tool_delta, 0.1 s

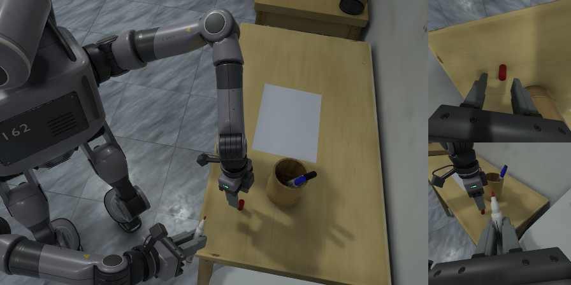R 8 813 281, 75 44 50, 65 -30 -70, 15. L 120 937 449, 18 97 -14, 53 2 85, 44. Camera 1014, 5 83 55, 100 -6 0

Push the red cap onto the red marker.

R500500500500500500485 L499504514500500500492
